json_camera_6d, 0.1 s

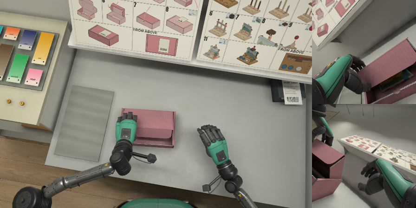R 181 117 1089, -39 -61 69, -21 -67 -71, 26, tips 15 27 124, 21 67 125, 4 67 125, -12 68 121, -28 70 109. L -91 93 1090, 1 1 100, -7 100 -1, 49, tips 15 -15 124, 21 -79 125, 4 -79 125, -12 -80 121, -28 -82 110. Base. Camera 2018, 0 -30 -95
{"right": {"position": [0.181, 0.117, 1.089], "rotation": [-0.897, 0.422, -0.135, -0.210, -0.673, -0.709], "gripper": 0.026, "thumb": [0.015, 0.027, 0.124], "index": [0.021, 0.067, 0.125], "middle": [0.004, 0.067, 0.125], "ring": [-0.012, 0.068, 0.121], "little": [-0.028, 0.070, 0.109]}, "left": {"position": [-0.091, 0.093, 1.090], "rotation": [0.998, 0.066, -0.014, -0.067, 0.998, -0.009], "gripper": 0.049, "thumb": [0.015, -0.015, 0.124], "index": [0.021, -0.079, 0.125], "middle": [0.004, -0.079, 0.125], "ring": [-0.012, -0.080, 0.121], "little": [-0.028, -0.082, 0.110]}, "base": [0.000, 0.000, 0.000]}

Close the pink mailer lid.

{"right": {"position": [0.210, 0.117, 1.076], "rotation": [-0.938, 0.329, -0.109, -0.169, -0.709, -0.684], "gripper": 0.026, "thumb": [0.015, 0.026, 0.124], "index": [0.021, 0.067, 0.125], "middle": [0.004, 0.067, 0.125], "ring": [-0.012, 0.068, 0.121], "little": [-0.028, 0.070, 0.109]}, "left": {"position": [-0.092, 0.096, 1.095], "rotation": [0.998, 0.067, -0.012, -0.067, 0.998, 0.008], "gripper": 0.047, "thumb": [0.014, -0.017, 0.124], "index": [0.021, -0.079, 0.125], "middle": [0.004, -0.079, 0.125], "ring": [-0.012, -0.080, 0.121], "little": [-0.028, -0.082, 0.110]}, "base": [0.000, 0.000, 0.000]}
